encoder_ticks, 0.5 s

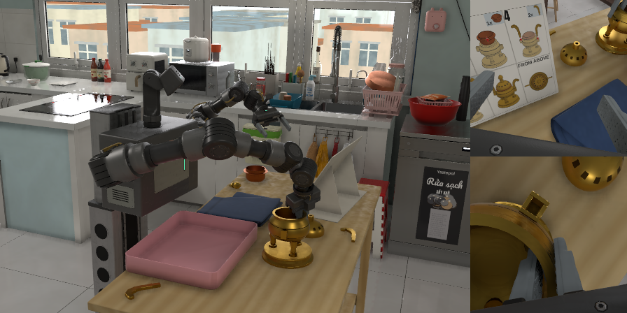R joints 113 -12 -133 61 -25 51 -139, 590 112 126, -13 36 -92, 52 82 25, 13. L joints 99 124 -60 119 -64 40 -107, 290 557 302, 76 -42 -50, -54 -83 -14, 110. Torso joints 630. Base. Camera 1179 -1495 842, -45 85 -28, 88 47 2
3339,1907,532,2737,1766,2627,462,13,3169,3458,1370,3403,1319,2504,826,110,630,0,0,2048

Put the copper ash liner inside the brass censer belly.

3341,1904,528,2733,1763,2638,462,40,3169,3458,1371,3404,1318,2504,827,110,630,0,0,2048
